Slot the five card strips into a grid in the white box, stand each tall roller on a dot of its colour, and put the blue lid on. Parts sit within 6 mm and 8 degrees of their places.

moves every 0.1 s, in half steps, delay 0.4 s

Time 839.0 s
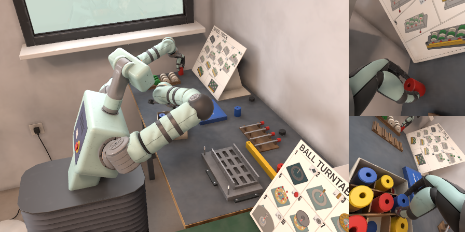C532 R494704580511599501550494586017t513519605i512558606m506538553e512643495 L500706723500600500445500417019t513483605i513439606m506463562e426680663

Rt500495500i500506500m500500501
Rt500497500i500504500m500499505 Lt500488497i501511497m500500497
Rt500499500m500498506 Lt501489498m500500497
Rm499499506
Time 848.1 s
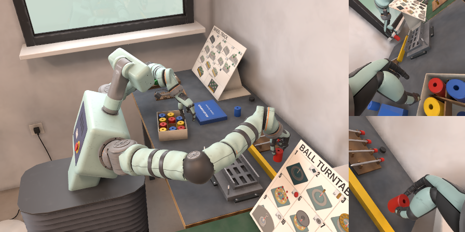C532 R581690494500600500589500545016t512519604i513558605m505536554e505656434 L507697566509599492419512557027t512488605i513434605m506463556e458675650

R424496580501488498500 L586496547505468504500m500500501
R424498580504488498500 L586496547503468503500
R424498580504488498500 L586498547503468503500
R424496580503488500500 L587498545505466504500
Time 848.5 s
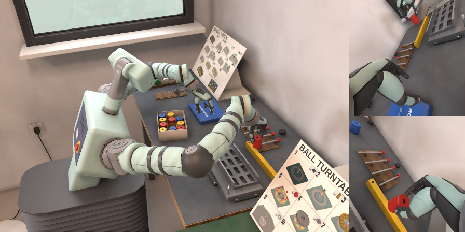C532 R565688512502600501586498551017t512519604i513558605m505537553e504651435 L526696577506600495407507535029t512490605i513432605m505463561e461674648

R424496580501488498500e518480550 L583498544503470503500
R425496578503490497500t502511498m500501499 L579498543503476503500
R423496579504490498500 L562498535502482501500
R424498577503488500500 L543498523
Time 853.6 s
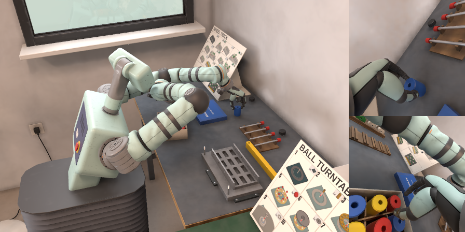C532 R495698586509599511565486575023t513515605i513563606m505538553e509639499 L564704597500600500400500495016t513480604i512441605m505463555e477676631

R545480413492498504500m500499503 L404484468499530502500
R545480413493500505500 L404496468500536503500
R545480413493500505500m500500501 L405502467500538503500
R547480411493498505500 L406502465499538502500
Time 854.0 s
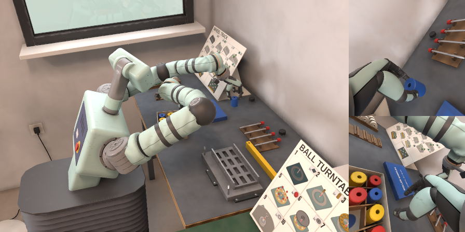C532 R503693571507599509565489575023t513515605i513563606m505537558e512638478 L560691595501600500400501498016t513480604i512441605m505463554e474669634

R545480413495498503500 L405502467499538502500
R544480414495500503500 L404502468500538503500
R543480418495500503500 L405502467500538503500
R538482427495500503500 L405502467500536503500
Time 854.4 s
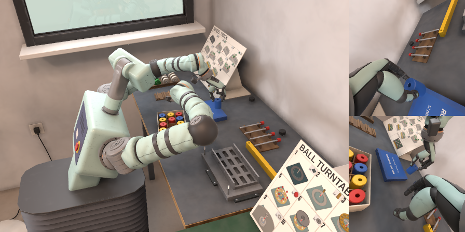C532 R514689552504600505564493576023t513515605i513564606m505536562e510641455 L539689588501600501402501521016t513480604i512441605m505463553e465669644

R528486445 L405502467499536504500
R517492465 L407502468499538504500
R509494484 L407502468499534502500
L412502470499528502500
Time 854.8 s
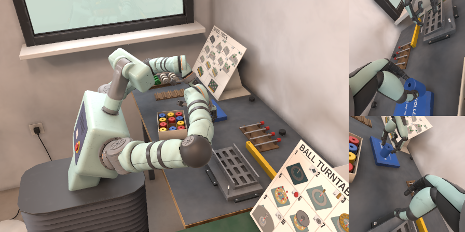C532 R525684530501600501563499577023t513515605i513564606m505537562e503646437 L516690580502600501414501551016t513480604i512441605m505463553e458670650

L432500479499516502500
L455500485499508502500
L477500491
hold
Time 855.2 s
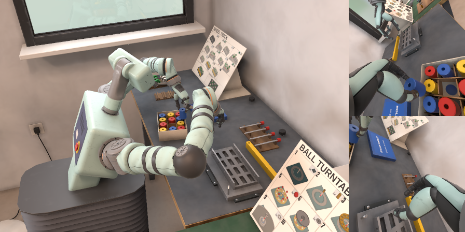C532 R530683522500600500564500577023t513515605i513564606m505537562e499648431 L496691572501600501430501572016t513480604i512441605m505463553e452670653

hold
hold
hold
hold
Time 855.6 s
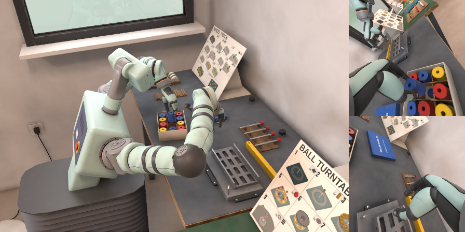C532 R530683522500600500564500577023t513515605i513564606m505537562e500648432 L486691569501600500436501577016t513480604i512441605m505463553e450669654

R496496502
hold
L497496500
hold
hold
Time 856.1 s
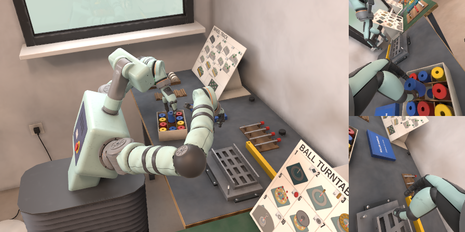C532 R530683522500600500564500577023t513515605i513564606m505537562e500648432 L485691569501600500437501577016t513480604i512441605m505463553e450669654

L498502499
L498510496
L497522497
L498530499
L498536499
L497538500e500538503
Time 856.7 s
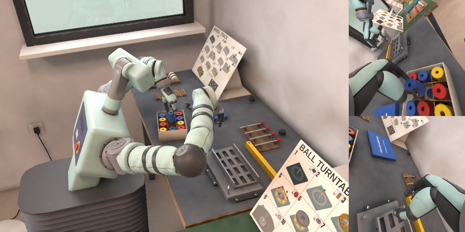C532 R530682522500600500564500577023t513515605i513564606m505537562e500647432 L485692569500600500437501577016t513480604i512441605m505463553e450669655

Re500496503 L497532500
L497524500t500491498i502509498m500499499
L498514499t500497500i501503500m500499500
L498504499t500501500i500499500m500501500
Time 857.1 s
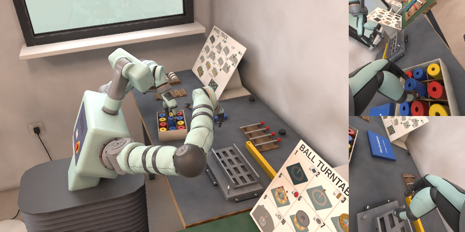C532 R530683522500600500564500577023t513515605i513564606m505537562e500647432 L485699568500600500437500577016t513480604i512441605m505463553e450673655

R498498499 Lt500501500i499499500m500501501
Lt500502500i499498500
Lt500502500i500498500
Lt500503500i500497500
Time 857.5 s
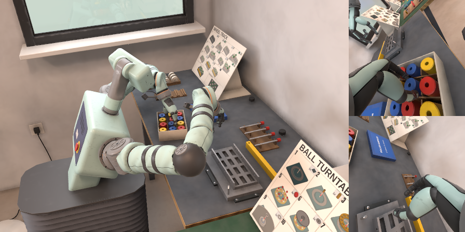C532 R530682522500600500564500577023t513515605i513564606m505537562e499647432 L485705569500600500437501577017t513481605i513441605m505462553e450678655

Lt500503500m500500502
Lm500500505
Lm500500505
L498486499m500500505
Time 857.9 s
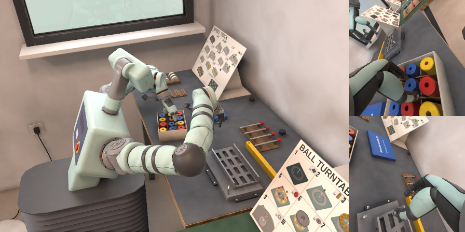C532 R530683522500600500564500577023t513515605i513564606m505537562e499647432 L485705569501600500437501577020t513483605i512438605m505463554e450678655

L498470499m500500504
L497452500
L497434500
L498438499
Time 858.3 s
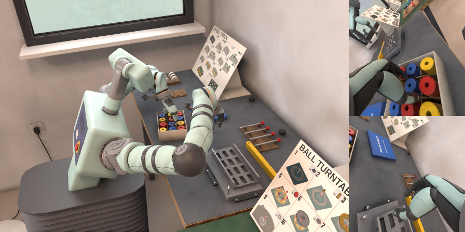C532 R530683522500600500564500577023t513515605i513564606m505537562e499647432 L485705569500600500437500577023t512486605i512436605m505464559e450678655

L498454499m500500501
L500472500
hold
L497496500
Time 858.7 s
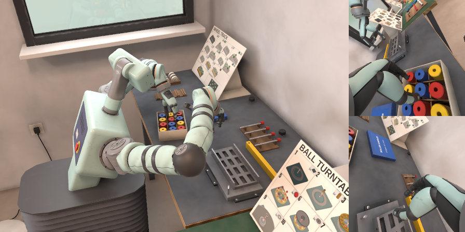C532 R530683522500600500564500577023t513515605i513564606m505537562e499647432 L485693569501600500437501577023t512486605i512436605m505464562e450671655

hold
hold
hold
hold
hold
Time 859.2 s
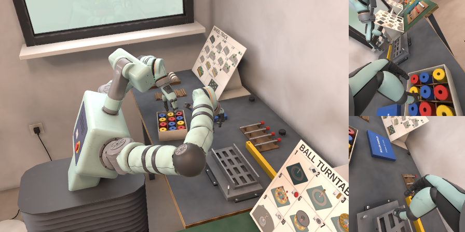C532 R530683522500600500564500577023t513515605i513564606m505537562e499647432 L485689569501600500437501577023t512486605i512436605m505464562e451667654

hold
R500502516t500504500i500495500 L507500516500498500500t500503500i500497500
R501506535502504501500t500510500i500490500 L519504537499494502500t500509500i500491500
R503512561506514502500t500502500i500497500 L527506555496482502500t500512500i500488500
R505518578509524505500t500507499i501493499m500500499 L532506564494470500500t500509500
R506520586510528506500t499503500i500495500m501500500 L532506564493466502500
R506522589513530506500t499504500m500500501 L529506562493464502500
R507522590513532506500t499503500m500500501 L530506560493462502500
